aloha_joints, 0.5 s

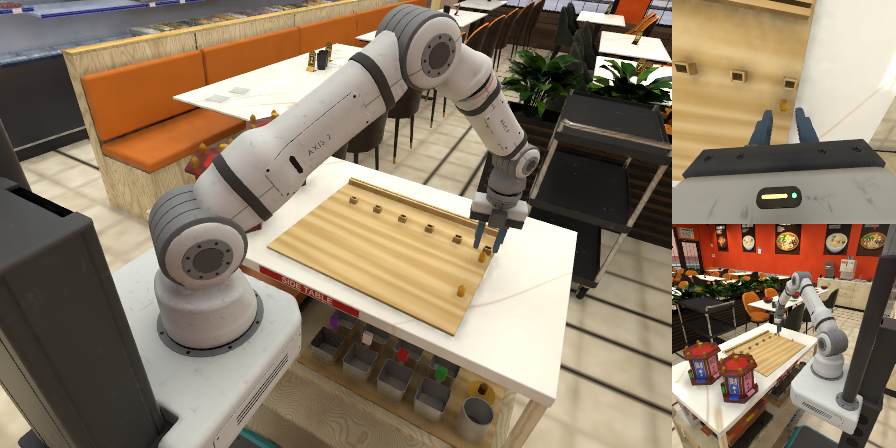R joints 34 50 83 0 47 -43, 583 -349 958, 0 -1 -100, 17 -99 1, 32. Torso joints 606. Base. Camera -255 -366 1528, 73 36 -58, 48 -88 6
[0.587, 0.871, 1.447, -0.008, 0.817, -0.753, 0.29, 0.606, 0.000, 0.000, 0.000]

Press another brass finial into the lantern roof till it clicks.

[0.586, 0.912, 1.439, -0.008, 0.784, -0.752, 0.29, 0.606, 0.000, 0.000, 0.000]
